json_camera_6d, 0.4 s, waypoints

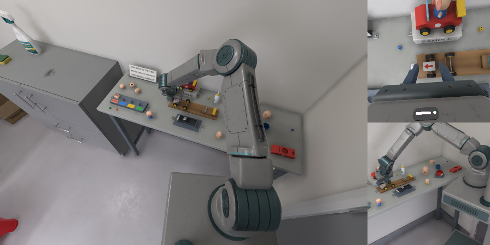R -46 -144 965, 15 15 98, 94 28 -18, 52. Base. Camera 788, 0 -54 -84
{"arm": {"position": [-0.046, -0.144, 0.965], "rotation": [0.306, -0.946, 0.104, 0.941, 0.284, -0.185], "gripper": 0.052}, "base": [0.000, 0.000, 0.000]}

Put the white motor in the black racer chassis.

{"arm": {"position": [-0.046, -0.136, 0.977], "rotation": [0.305, -0.947, 0.099, 0.941, 0.284, -0.183], "gripper": 0.052}, "base": [0.000, 0.000, 0.000]}
